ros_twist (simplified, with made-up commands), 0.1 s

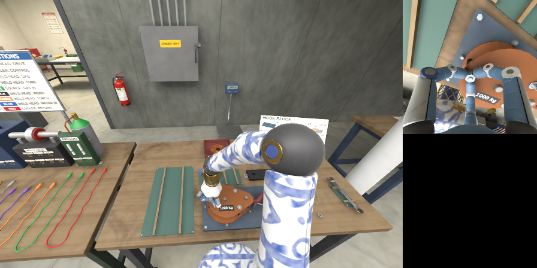R 402 105 66, 0 0 -100, 3 -100 0, 15, tips 0 -14 133, 14 7 132, -13 10 132. Base. Camera 27 150 744, 80 0 -60, -1 -100 0

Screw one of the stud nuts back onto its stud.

twist: {linear: {x: 0.000, y: 0.000, z: 0.000}, angular: {x: 0.00, y: 0.00, z: 0.00}}
gripper: {position: 0.000}
thumb: {thumb_x: 0.000, thumb_y: 0.000, thumb_z: 0.000}
index: {index_x: 0.000, index_y: 0.000, index_z: 0.000}
middle: {middle_x: 0.000, middle_y: 0.000, middle_z: 0.000}
cmd_vel: {linear: {x: 0.000, y: 0.000}, angular: {z: 0.00}}
